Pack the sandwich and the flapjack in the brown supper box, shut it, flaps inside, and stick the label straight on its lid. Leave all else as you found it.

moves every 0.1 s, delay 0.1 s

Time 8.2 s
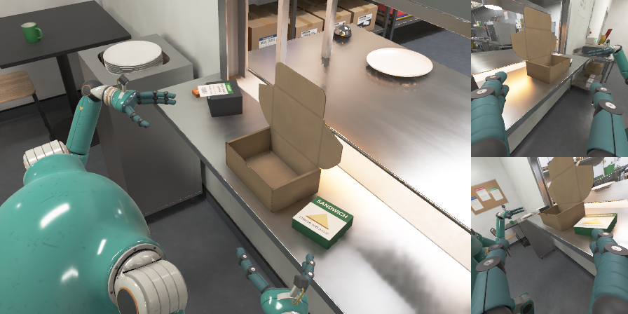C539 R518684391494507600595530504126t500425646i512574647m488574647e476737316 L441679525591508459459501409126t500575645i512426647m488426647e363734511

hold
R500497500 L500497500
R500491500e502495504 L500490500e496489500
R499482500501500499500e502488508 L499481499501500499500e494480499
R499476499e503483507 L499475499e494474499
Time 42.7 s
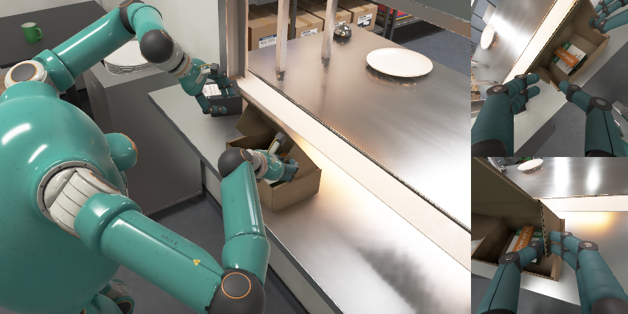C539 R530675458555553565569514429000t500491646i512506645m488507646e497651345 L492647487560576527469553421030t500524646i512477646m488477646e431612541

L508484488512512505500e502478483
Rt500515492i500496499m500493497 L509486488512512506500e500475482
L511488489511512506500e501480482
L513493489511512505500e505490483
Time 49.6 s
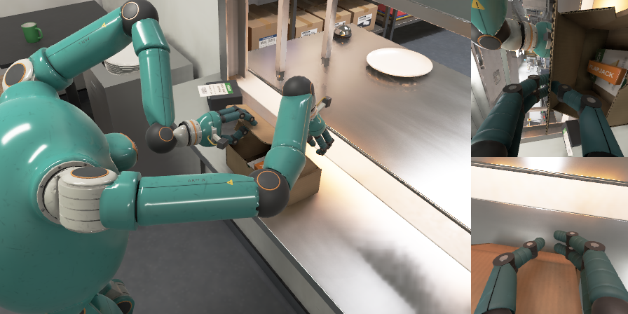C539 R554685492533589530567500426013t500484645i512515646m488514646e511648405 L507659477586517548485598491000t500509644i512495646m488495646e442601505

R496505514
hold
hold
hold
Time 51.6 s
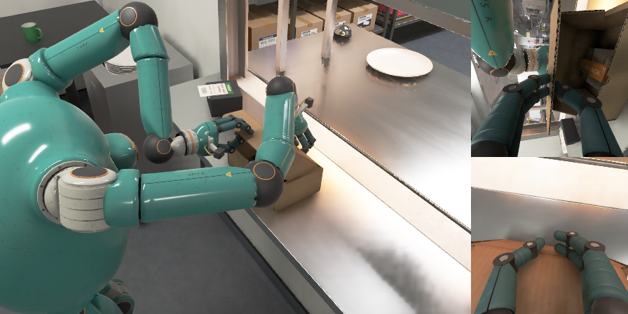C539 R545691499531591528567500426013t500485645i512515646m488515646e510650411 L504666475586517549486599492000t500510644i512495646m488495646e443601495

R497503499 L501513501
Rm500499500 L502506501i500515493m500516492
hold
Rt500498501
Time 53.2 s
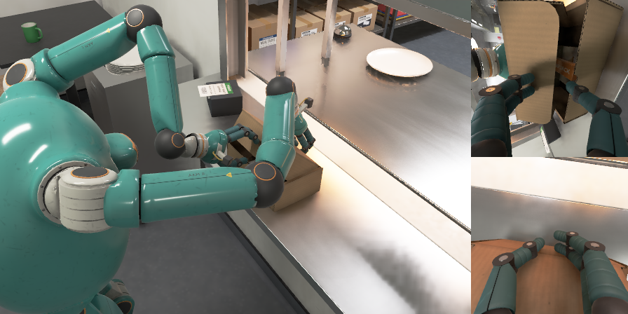C539 R544691499531591528567500426014t500484645i512515646m488515647e510650411 L506680477575548545459588475055t500536644i512464645m488464645e443604506

L503506501493501510500t500496501i500498501m500499501
L502505501495500508500i500502502m500503502
L502504501497500506500i500504502m500506502
L502503501498500503500i500506502m500506502
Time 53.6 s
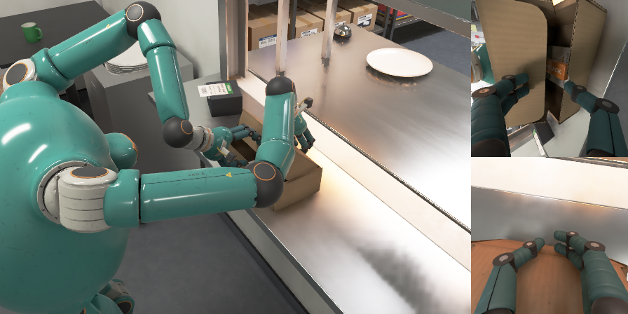C539 R544691499531591528567500426014t500483646i512515646m488515646e510650411 L506682477569560541449580470053t500532645i512461646m488462646e442604510

Li500506501m500506501
Li500506501m500506501
Rm500499500 Li500505500m500505500
Rt500499501
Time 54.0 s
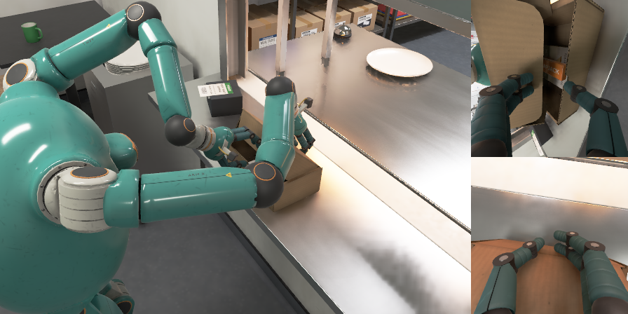C539 R544691499531591528567500426014t500483646i512515646m488515646e510650411 L506683477568561540447579469046t500532645i512469647m488469647e442604510

Li500502500m500502500
Rt500499500
R498502500
R498495503499499500500t500499500 L501500501
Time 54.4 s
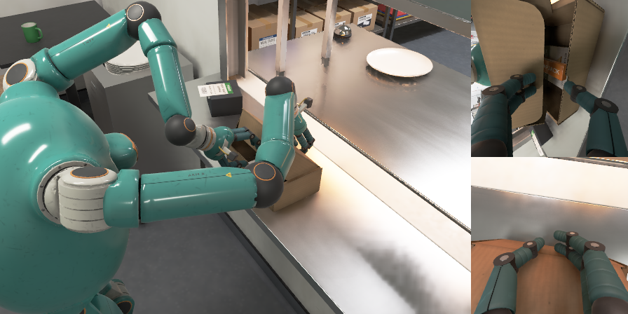C539 R544691499531591528567500426014t500484646i512515646m488515647e510650411 L506683477568561540447579469043t500532645i512471647m488472647e442604510

R497487505499498500500 Lm500499500
R493483501500499500500 Li500499500
R488483494t500501500 L500500501m500498500
R481479487m500499499 L501501502500501501500i500498500
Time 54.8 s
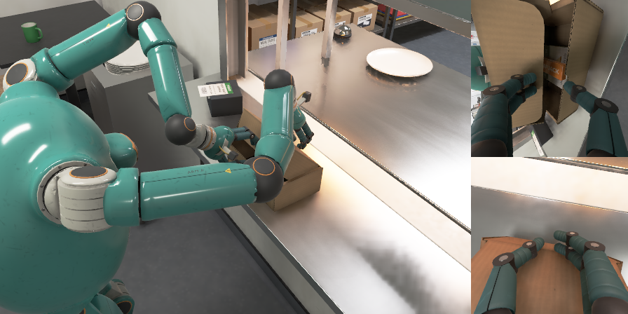C539 R542686500530591528568500427015t500483646i512515646m488515647e510647411 L506683477568561540447579469043t500532645i512472647m488472647e442604511

R476473484m500499499 Lm500498500
R475473485 L500500501
R478476486 L500500501m500497500
R483483489 L501500502i500497500
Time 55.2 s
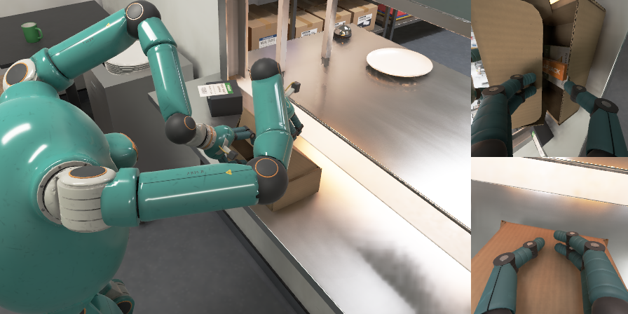C539 R532674494531591528568500427014t500484646i512515646m488516647e512642405 L506683477568562539446579469043t500532645i512471646m488471646e442604511

R489490492 L501500502500501500500i500497501m500497501
R491497495m500498499 L500502501499501501500
R492502496 L499504500499500502500i500496501m500496501
R492505496 L499508499499500502500
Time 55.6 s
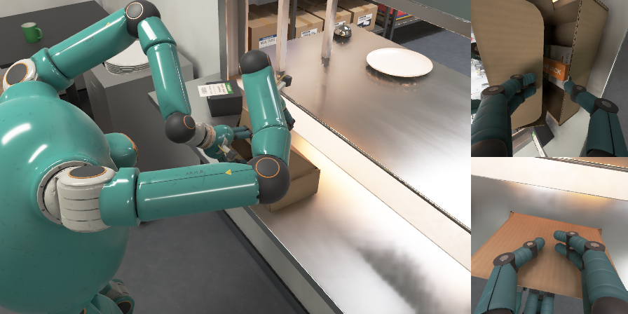C539 R527670490530591528568500427014t500484646i512515646m488516647e512641403 L506683478568563538445578469044t500532645i512471646m488470647e442604512

R491507495m500497499 L499510498499500501500i500496501
R491509494 L498511498
R491511494m500496499 L497511498500500499500
R492512496 L496511497501500498500
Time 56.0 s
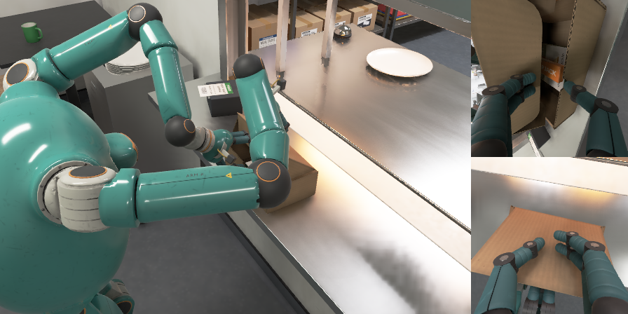C539 R523672488531591528568500427014t500484646i512515646m488516646e512642400 L505687477567564538444577469044t500532645i512471647m488470647e443607512

R492513496m500496500e500511497 L496510497502500498500i500495500
R493513496 L497507498501500498500
R494512497 L496503498501500498500
R496511498 L488496497i500493500
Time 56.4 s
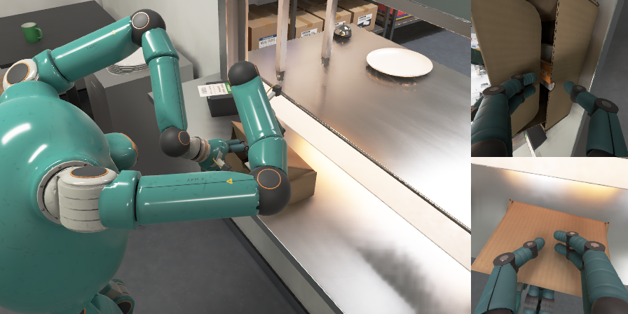C539 R521675487531591528568500427013t500484646i512515646m488515646e512645399 L502692475569561539447579470043t500532645i512472646m488470647e445609509

R496511499 L480487499500499500500i500493501
R497511499 L477479516498499504500
R497512499 L478475535496500507500
R498513500 L480475544494500508500i500499500m500501500e464473552
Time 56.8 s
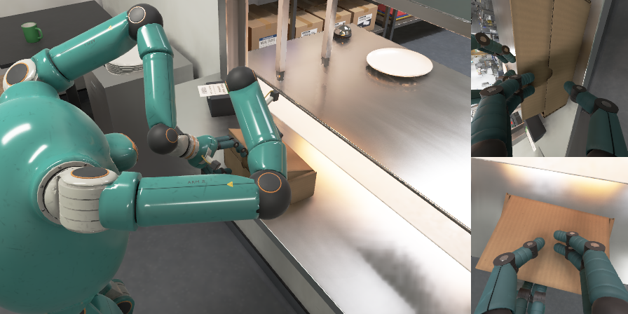C539 R520679486530591528568500427013t500484646i512515646m488513646e512647398 L494686480567564538444577469047t500532645i512467647m488468647e438601519

R498514501m500499500 L481477547494500509500i500502500m500502500e458476551
R499513500m500499500 L481480548496500508500i500504499
R500513500m500501500 L481483549496500506500
R500513501m500501500 L482488550497500505500
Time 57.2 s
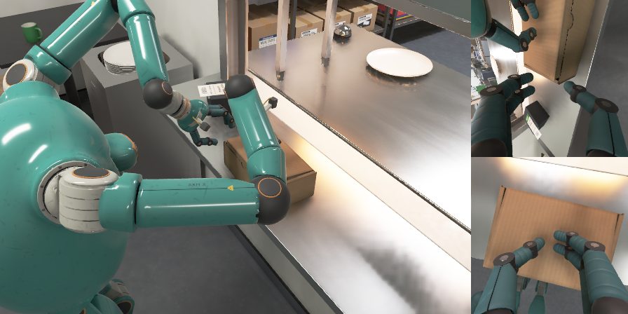C539 R519684486530591528568500427012t500484646i512515646m488513646e512650398 L486676500559574533436568464046t500532645i512468647m488469647e419594541

R500513501 L482493552498500505500i500501500
R500509501m500502501 L482496552498500504500e451503533
R500506501 L483497552498501502500e447504530
R500494501 L483500552499503501500
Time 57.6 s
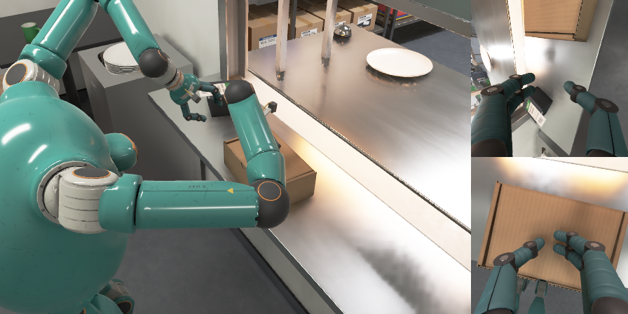C539 R519686486531591528568500427013t500484646i512515646m488513645e512650397 L478673523554578530432562461045t500532645i512470646m488470647e397595557

R503481499500500502500m500503502 L481504552500505500500
R516469494504502505500 L480506551501506498500
R529466486507505509500m500501500 L480509551502508496500
R538472480508506513500m500500499 L480513550503510494500e442523510
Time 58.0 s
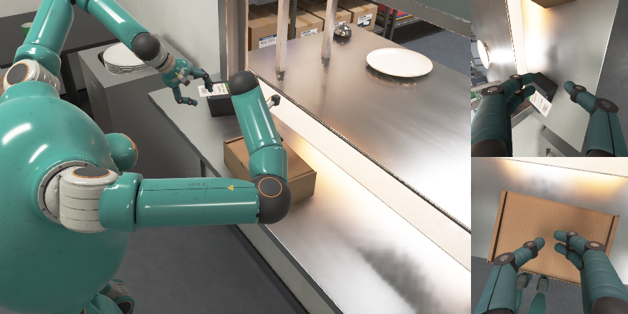C539 R523676484526592530566506425014t500484646i512515646m488516647e512646393 L470675546558578525430563467045t500532645i512470646m488470647e372604567

R542479478509507514500m500499500 L480515550503510494500
R544482477510507514500 L480516549503511493500
R542482478509507514500 L481516548503511493500
R535485482507506512500 L484513540502509495500
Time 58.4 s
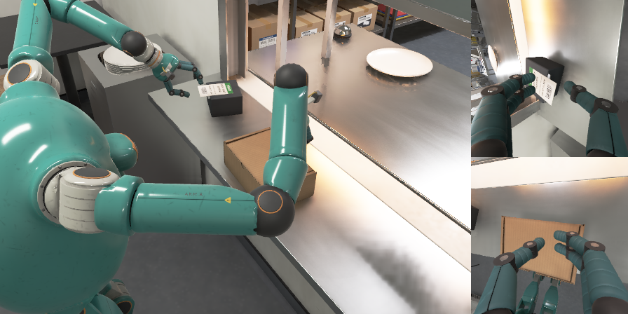C539 R541667474510590541555530422014t500484646i512515646m488515647e512644384 L462682568569571518432571481045t500532645i512470646m488470647e351614568

R525489487506504508500 L489509529502507496500
R514495493503502504500 L494505516
hold
L500500500500500500500
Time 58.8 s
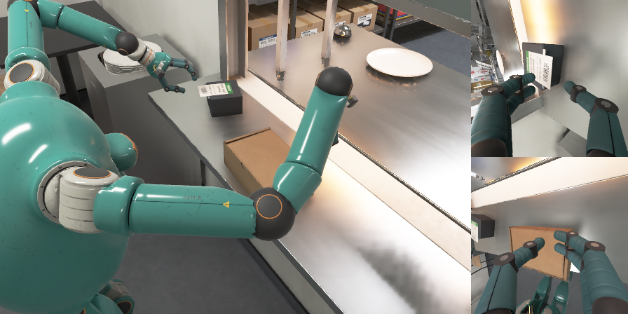C539 R550662469502588548547541422013t500484646i512515646m488515647e512643384 L458685578573567513434574488045t500532645i512470646m488470647e346616568

hold
R500501500
hold
hold
hold
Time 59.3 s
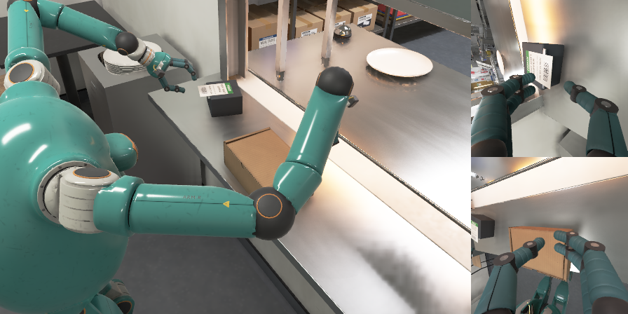C539 R550663469503588547547541422013t500484646i512515646m488515647e512643384 L458685578573567513434574488045t500532645i512470646m488470647e346616568

L504509502501500497500t500492500i500508500m500509499
L509518503501500494500t500498500i500501500m500502499
L515521504501501494500t500492498i500507499m500507498
L520517504501501494500t500495500i500505500m500505500
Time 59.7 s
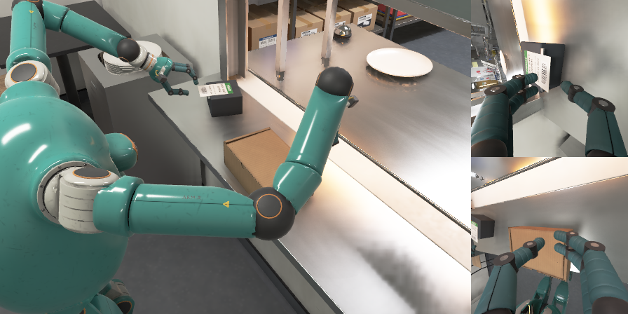C539 R550663469503588547547540422013t500484646i512515646m488515647e512643384 L462691579577562513439579489036t500527645i512474646m488474646e351618570

L520510504t500496500i500504500m500504500
L517503503t500498501i500504500m500503501e514508505
L510498501t500499500i500501500m500501500
Lt500491497i500507498m500507498
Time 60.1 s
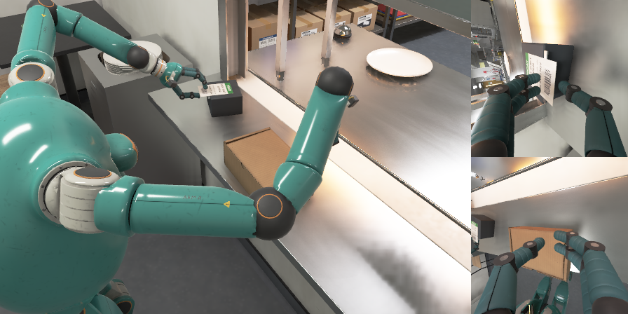C539 R550663469503588547547540421013t500484646i512515646m488515647e512644384 L469694580579559513441580490027t500523645i512479646m488479646e357622572

L500498501t500498500i500502500m500502500
Lt500495499i500504499m500504499
L500501500t500500502i500501501m500501501
L501500500t500498501i500503501m500503501
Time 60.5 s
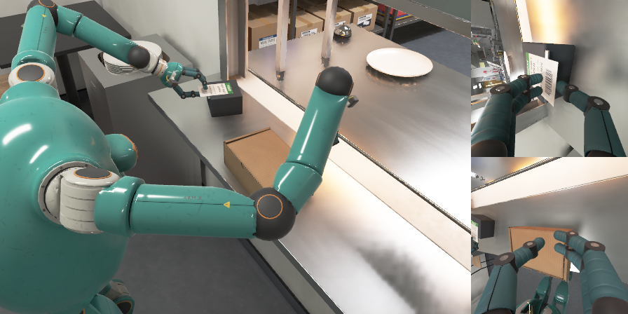C539 R550663469503588547547541422013t500484646i512515646m488515647e512644384 L469693580579559514442581490018t500518644i512482646m488483645e357622572

L502499500t500498501
Lt500496501i500504501m500504501
L501498500t500496500i500505500m500505500
L502490500t500495500i500505500m500505500
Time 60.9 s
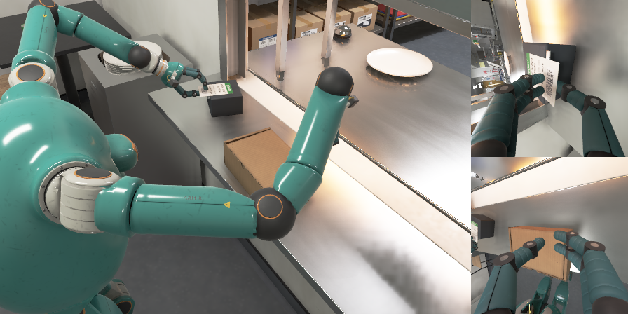C539 R550663469503588547547541422013t500484646i512515646m488515647e512644384 L469693580579559513442581490011t500514646i512486647m488486647e357621572

L504479501t500495500i500506500m500506500
L508469501t500495500i500505500m500505500
L513464501500500499500t500495500i500506500m500505500
L517461496i500503500
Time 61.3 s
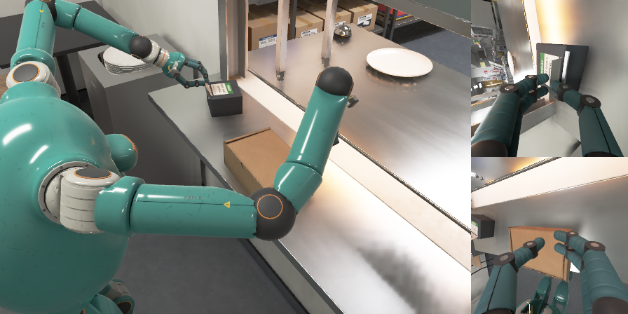C539 R550663469503588547547541422013t500484646i512515646m488515647e512644384 L473680581580559514442581490000t500509645i512492647m488492647e358615570

L518463489500499500500t500496498i500504498m500504498
L520476473500498501500t500492496i500507497m500507497e517487498
L522491457500496501500t500490495i500509496m500509496
L523498450500495500500i500507497m500507497
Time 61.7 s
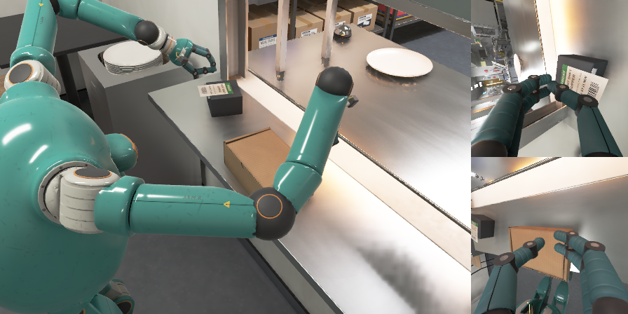C539 R550662469503588547547541422013t500484646i512515646m488515647e512643384 L482669569579559516442581488000t500504644i512496645m488496645e365610569

L522501449500495500500t500498500i500502500m500502500
L523499450500496500500t500500501i500500501m500500501
L523499450500496500500e548492492
L522499449500495500500t500498499i500502499
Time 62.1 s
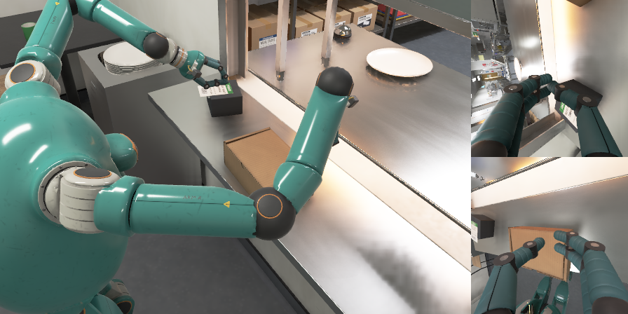C539 R550663469503588547547540422013t500484646i512515646m488515647e512643384 L491670547578559522443581484000t500505645i512496647m488496646e384608568

L522498449500495499500t500498499i500502499m500502499
L522501450500496500500
L523499450500496500500e553493473
L523498450500495500500t500498499i500502499m500502499e552492467
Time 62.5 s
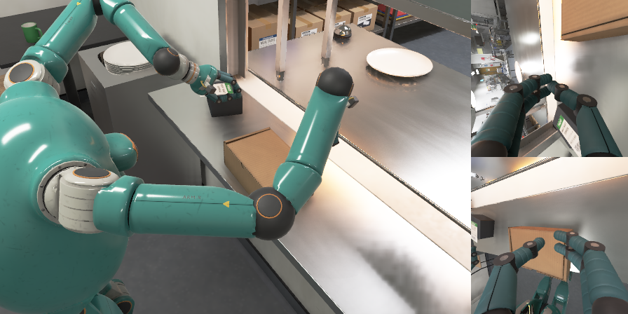C539 R550663469503588547547540422013t500484646i512515646m488515647e512643384 L501669525576559527445581480000t500505645i512496646m488496646e407606558

L522498449500495500500e549495464
L522499449500496500500e546498461
L523499450500496500500e542500458
L522499451500496500500e538501455
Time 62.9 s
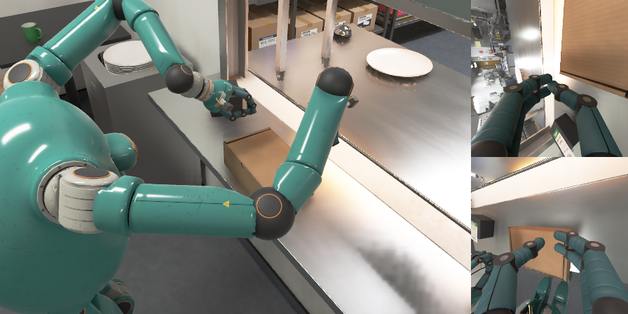C539 R550663469503588547547540422013t500484646i512515646m488515647e512643384 L510668503574559532446581477000t500505645i512496646m488496646e428605541

L521498452500496500500
L517500460500497500500
L513499470500498500500
L507500485
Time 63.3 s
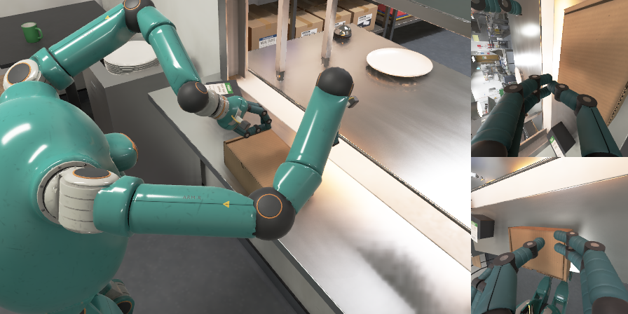C539 R550663469503588547547540422013t500484646i512515646m488515647e512643384 L518668485572559536447581474000t500505645i512496646m488496646e439606523

hold
hold
hold
hold
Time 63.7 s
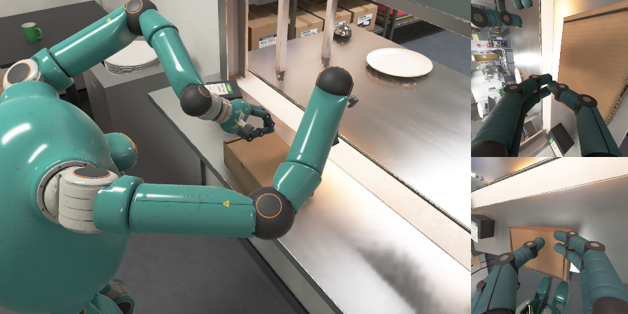C539 R550663469503588547547541422013t500484646i512515646m488515647e512643384 L518668484572559536447581474000t500505645i512496646m488496646e439606522

L493501510499499500500
L485501521499499501500t500502500i500497500m500498500
L477502532499500502500t500510501i500490501m500490501
L472503539499500503500t500515501i500485501m500485501
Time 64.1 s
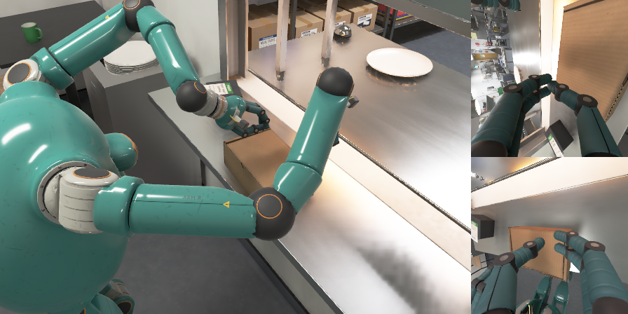C539 R550663469503588547547541422013t500484646i512515646m488515647e512643384 L512668492571560536446580473000t500507645i512493646m488494646e435605531

L470503541498500503500t500514500i500487500m500486500
L469503541498500503500t500508500
L469503542499500503500
L470503542499500503500i500498500e460497533
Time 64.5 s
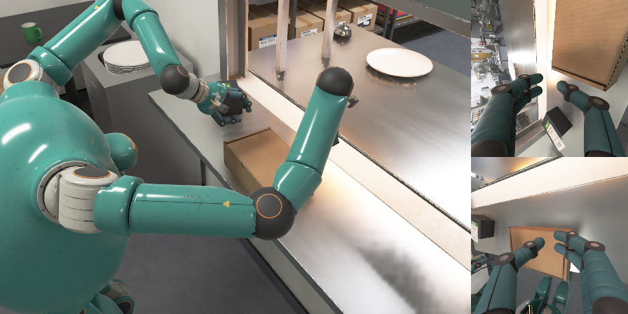C539 R550663469503588547547541422013t500484646i512515646m488515647e512643384 L499670511569564534443577471023t500521645i512481646m488480646e420604548

L470503542499500503500e457498530
L470503541499500503500e453501530
L470504542499501502500e449503527
L472507543499503502500
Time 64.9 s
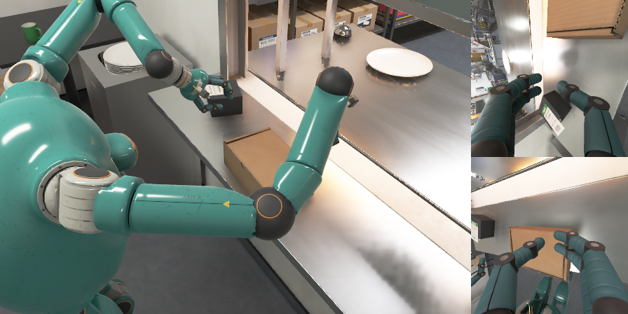C539 R550663469503588547547541422013t500484646i512515646m488515647e512643384 L486671529567567533440574470023t500521646i512480646m488480646e399604561

L473508544499504501500
L473510544500505500500
L474511544500506500500
L475512544500508499500
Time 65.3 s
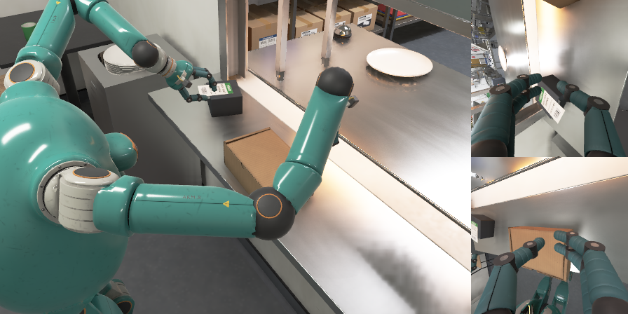C539 R550663469503588547547541422013t500484646i512515646m488515647e512643384 L474675549568568527437573475024t500521646i512480646m488480646e374610570

L477513544500509498500
L477515545501509498500
L478516545501510498500
L479516543501510498500
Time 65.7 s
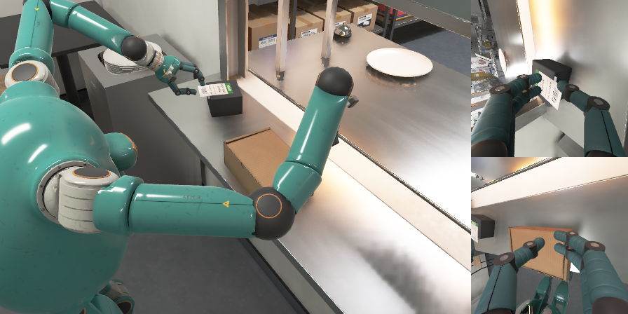C539 R550663469503588547547541422013t500484646i512515646m488515647e512643384 L465682568573566517436575484024t500521646i512480646m488480646e353616570

L483512535501508498500
L488508526501506499500
L494504514
hold
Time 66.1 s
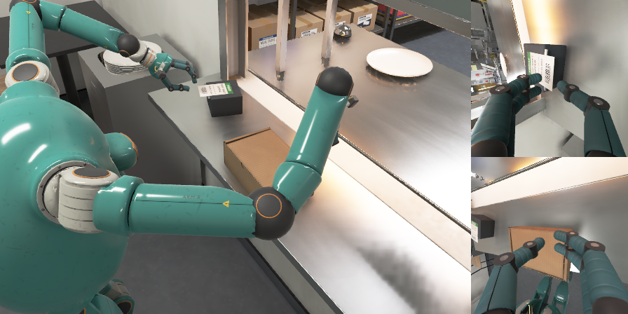C539 R550663469503588547547541422013t500484646i512515646m488515647e512643384 L459686580576565511436576491024t500521646i512480646m488480646e347618568

hold
hold
hold
L504507500500499498500
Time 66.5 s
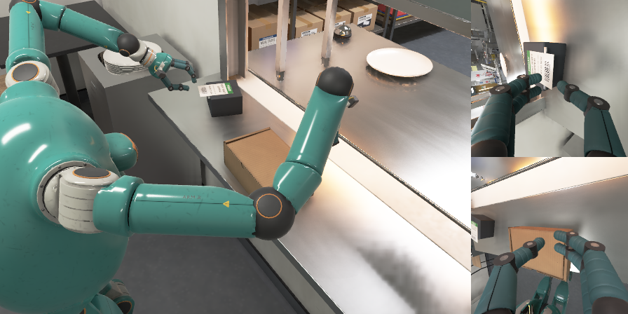C539 R550663469503588547547541422013t500484646i512515646m488515647e512643384 L459686580576565511436576491024t500521646i512480646m488480646e347617568

L509515500501499496500
L514518500501499496500
L518515500501498496500e520510507
L518509502500499497500
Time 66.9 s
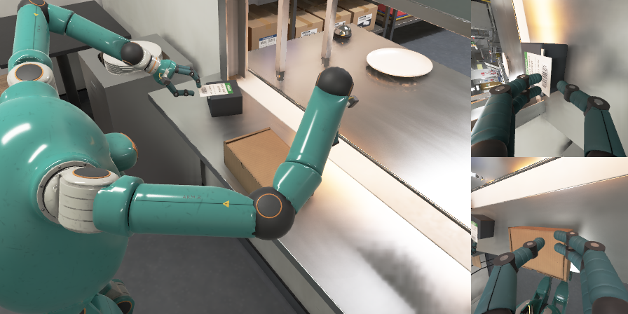C539 R550663469503588547547540422013t500484646i512515646m488515647e512643384 L465693580579560513441580490024t500521646i512480646m488480646e353621571

L515502503
L508500502
L503499500
hold
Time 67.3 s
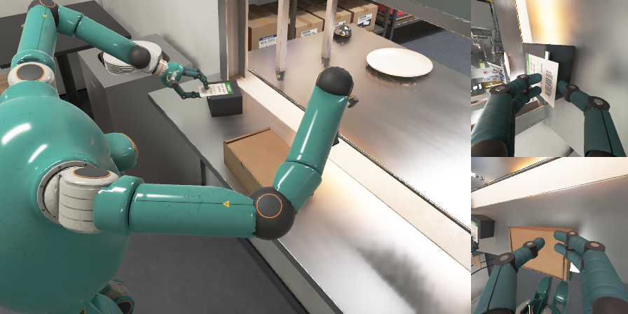C539 R550663469503588547547541422013t500484646i512515646m488515647e512643384 L469693580580559513442581490024t500521646i512480646m488480646e357622572

hold
Lt500496500i500504500m500504500
Lt500495500
Lt500495500i500505500m500504500
Lt500495500i500505500m500504500
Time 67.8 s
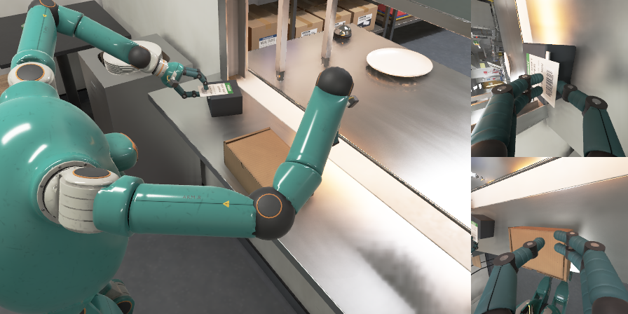C539 R550663469503588547547541422013t500484646i512515646m488515647e512643384 L469693580580559513442581490016t500516646i512484646m488483646e357622572

Lt500495500i500505500m500504500
Lt500495500i500505500m500504500
Lt500495500i500505500m500504500
Lt500495500i500505500m500504500
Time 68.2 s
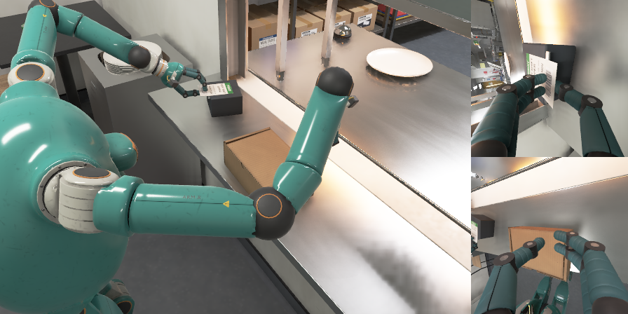C539 R550663469503588547547541422013t500484646i512515646m488515647e512643384 L469693580580559513442581490005t500511646i512489647m488487646e357622572

Lt500495500i500505500m500505500
Lt500498500i500501500m500505500
Lt500500499i500500499m500502500
Lt500495498i500505498m500502499
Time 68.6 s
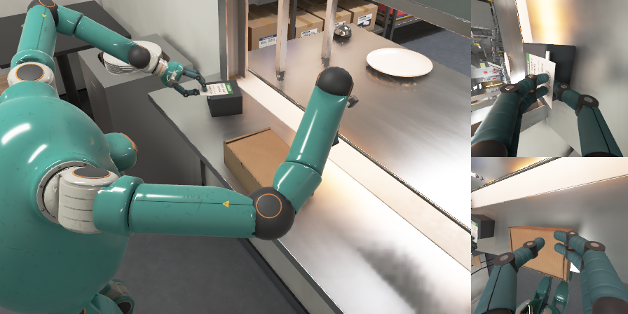C539 R550663469503588547547541422013t500484646i512515646m488515647e512643384 L469693580580559513442581490001t500509646i512490647m488491647e357622572

Lt500491496i500508497m500505497
Lt500488494i500510496m500507496
L500499500t500489495
L501491500
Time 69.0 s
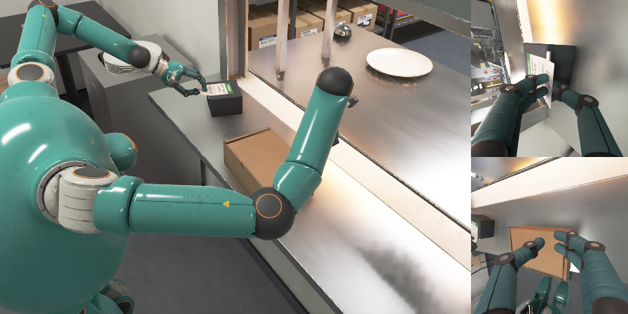C539 R550663469503588547547541422013t500484646i512515646m488515647e512643384 L470693580580559513442581490000t500506645i512491647m488491646e357621572

L504480500t500491496m500507497
L508470501m500507497
L512463501
L515460497500499500500
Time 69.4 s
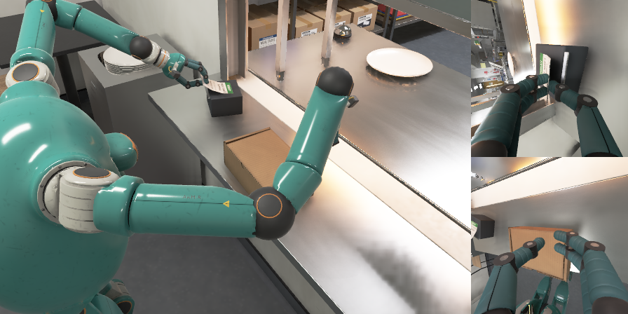C539 R550663469503588547547541422013t500484646i512515646m488515647e512643384 L473681581580559513442581490000t500505644i512493646m488491646e358614570

L518462489
L521476472500498500500
L522491456500496500500
L523498450500495500500e533496501
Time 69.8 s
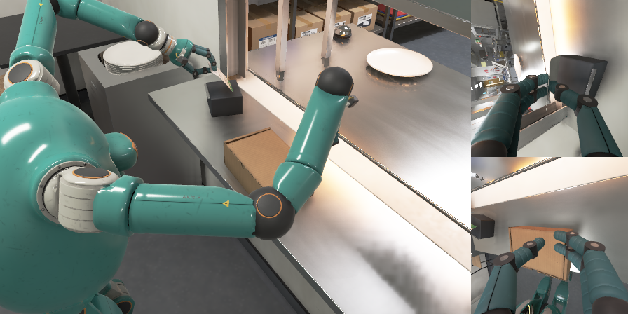C539 R550663469503588547547540422013t500484646i512515646m488515647e512643384 L481670569579559516442581488000t500505644i512493646m488491646e365610570

L523498449500495500500
L523498449500495500500
L522500450500495500500
L523499450500496500500e551493488
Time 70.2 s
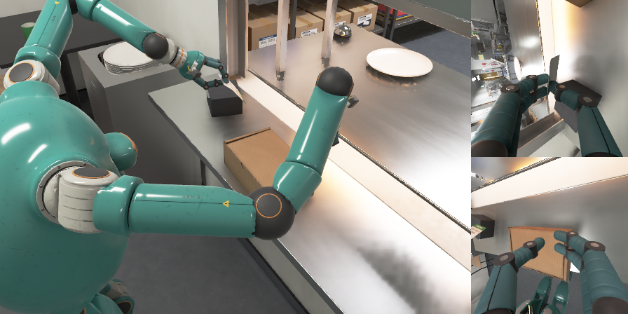C539 R550663469503588547547540422013t500484646i512515646m488515647e512643384 L491669547578559522443581484000t500505644i512493646m488491646e384608568

L523499450500496500500e553491483
L523498450500496500500e554493478
L522500450500496500500e553495474
L522498449500495500500
